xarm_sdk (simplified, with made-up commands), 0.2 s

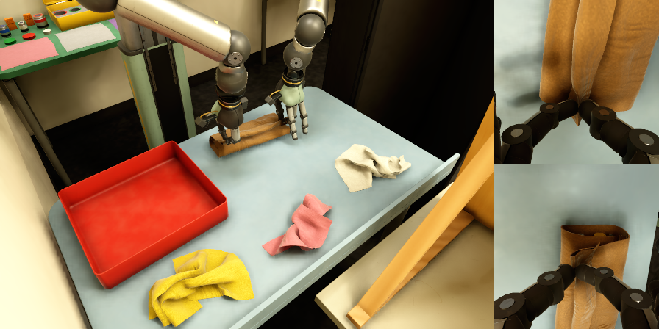R 452 -43 71, -23 3 -97, -97 -1 23, 0, tips 0 -10 145, 23 78 145, 0 6 147, -23 77 145. L 458 174 47, -16 0 -99, -99 0 16, 0, tips 0 11 145, 23 -84 143, 0 -6 146, -23 -80 144. Base. Camera 1103 -440 714, -58 41 -70, 60 80 -2
right.set_servo_cartesian([451.6, -42.7, 71.2, 166.6, 1.7, -90.0])
right.set_gripper_position(0)
right.move_thumb(0.0, -10.4, 144.6)
right.move_index(23.0, 78.0, 145.4)
right.move_middle(0.0, 6.4, 146.7)
right.move_ring(-23.0, 77.1, 144.8)
left.set_servo_cartesian([458.3, 173.8, 46.6, 170.9, 0.1, -90.2])
left.set_gripper_position(0)
left.move_thumb(0.0, 10.9, 144.8)
left.move_index(23.0, -83.5, 143.4)
left.move_middle(0.0, -5.8, 146.3)
left.move_ring(-23.0, -80.5, 144.4)
base.move(0.0, 0.0, 0.0)

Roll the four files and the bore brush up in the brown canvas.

right.set_servo_cartesian([443.9, -42.7, 79.3, 168.0, 1.6, -89.9])
right.move_thumb(0.0, 3.4, 138.0)
right.move_index(23.0, 77.9, 145.5)
right.move_middle(0.0, -15.9, 134.6)
right.move_ring(-23.0, 77.7, 144.9)
left.set_servo_cartesian([447.0, 173.9, 47.7, 168.9, 0.1, -90.2])
left.move_thumb(0.0, -4.1, 137.8)
left.move_index(23.0, -87.6, 140.2)
left.move_middle(0.0, 16.4, 134.3)
left.move_ring(-23.0, -80.9, 144.4)
base.move(-0.2, 0.0, 0.0)
